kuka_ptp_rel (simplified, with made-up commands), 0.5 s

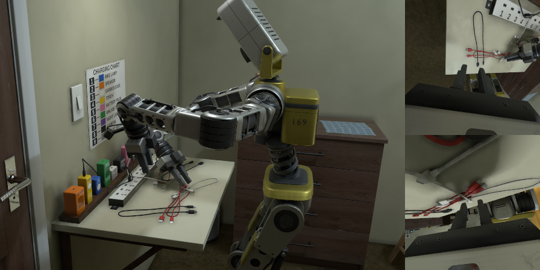R joints 69 16 -97 72 122 -82 73, 332 8 36, -68 31 -67, -41 -91 0, 25. L joints 107 77 -105 106 115 -87 28, 374 316 213, -10 -34 -93, 1 -94 35, 27. Torso joints 425. Base. Camera -22 1434 672, 19 -94 -29, -98 -21 3

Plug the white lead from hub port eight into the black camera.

R: PTP_REL {A1 -0.45, A2 -2.79, A3 -1.03, A4 -1.40, A5 -0.35, A6 -0.19, A7 -1.08}
R: GRIP(22.5)
